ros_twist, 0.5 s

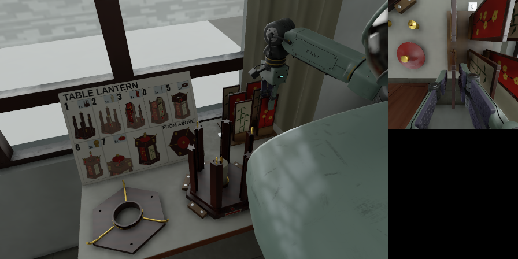R 746 -186 148, 0 0 -100, 100 1 0, 21. Base. Camera 62 263 653, 76 -19 -62, -28 -96 -4

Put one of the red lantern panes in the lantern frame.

twist: {linear: {x: 0.000, y: 0.000, z: -0.036}, angular: {x: 0.00, y: 0.00, z: 0.00}}
gripper: {position: 0.020}
cmd_vel: {linear: {x: 0.000, y: 0.000}, angular: {z: 0.000}}
